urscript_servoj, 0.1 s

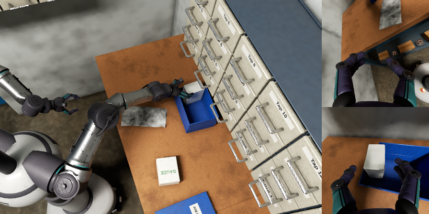R joints 112 -5 -44 57 -134 14 -91, 555 -369 995, 69 -47 -55, -56 -83 1, 65, tips 0 -39 96, 8 38 97, -8 37 97. L joints 117 32 70 142 44 61 -38, 299 1 982, 64 -47 -62, -77 -35 -53, 37, tips 0 25 96, 8 -23 97, -8 -24 97. Torso joints 289. Camera -27 -482 1983, 42 15 -90, 42 -91 4
servoj([1.9603, -0.0871, -0.7739, 0.9928, -2.3442, 0.2452, -1.5875]) # right
rq_move(55) # right
set_thumb([0.000, -0.039, 0.096]) # right
set_index([0.008, 0.038, 0.097]) # right
set_middle([-0.008, 0.037, 0.097]) # right
servoj([2.0406, 0.5537, 1.2268, 2.4789, 0.7634, 1.0572, -0.6681]) # left
rq_move(142) # left
set_thumb([0.000, 0.025, 0.096]) # left
set_index([0.008, -0.023, 0.097]) # left
set_middle([-0.008, -0.024, 0.097]) # left
set_torso([0.289])

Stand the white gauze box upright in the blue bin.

servoj([2.1136, -0.1061, -0.7144, 1.2028, -2.3046, 0.2667, -1.5870]) # right
rq_move(26) # right
set_thumb([0.000, -0.045, 0.096]) # right
set_index([0.008, 0.044, 0.097]) # right
set_middle([-0.008, 0.044, 0.097]) # right
servoj([2.0413, 0.5532, 1.2275, 2.4787, 0.7644, 1.0574, -0.6680]) # left
rq_move(141) # left
set_thumb([0.000, 0.024, 0.096]) # left
set_index([0.008, -0.024, 0.097]) # left
